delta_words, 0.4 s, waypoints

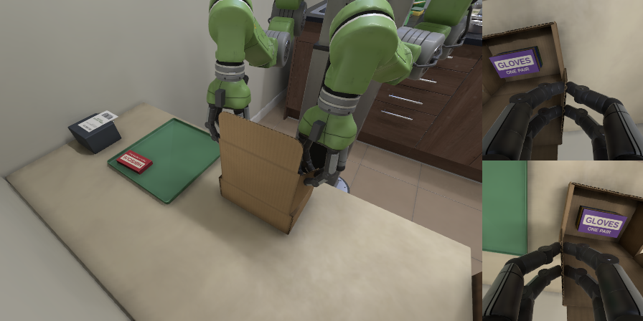R -38 352 422, -7 99 -15, 92 1 -39, 0, tips 18 -7 145, 18 6 144, -18 6 144, -18 -7 144. L 136 351 302, -11 99 -13, 70 -2 -72, 0, tips 18 9 145, 18 -3 144, -18 -6 143, -18 7 144. Base. Camera 542, -1 71 70, 100 2 0

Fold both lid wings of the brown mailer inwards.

R right 16 down 8 away 6 tipnear 7 cw 13 tipleft 3t500520489i500473483m500471482r500528482 L left 1 down 9 away 18 tipnear 5 ccw 13 tipleft 6 open 1t500480489i500529480m500525485r500475485 B500500500
